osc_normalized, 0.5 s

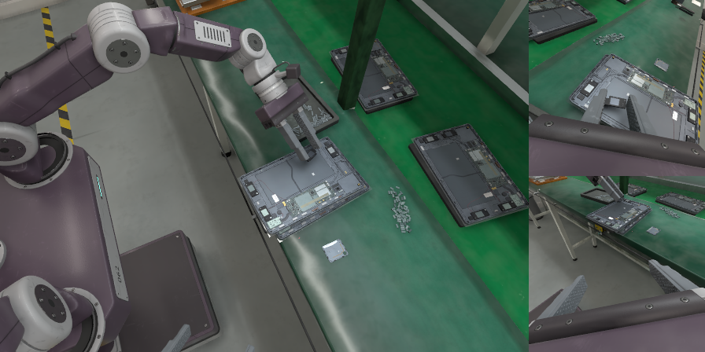R 287 -305 837, 61 57 -55, 75 -63 19, 110. L 621 -7 804, 24 -73 -63, -92 -37 8, 36. Camera 377 -373 1456, 16 46 -87, 91 -40 -5

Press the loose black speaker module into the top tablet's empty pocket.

[0.000, 0.000, 0.000, 0.000, 0.000, 0.000, -1.00, 0.096, -0.097, 0.030, 0.014, 0.011, 0.572, 0.39]
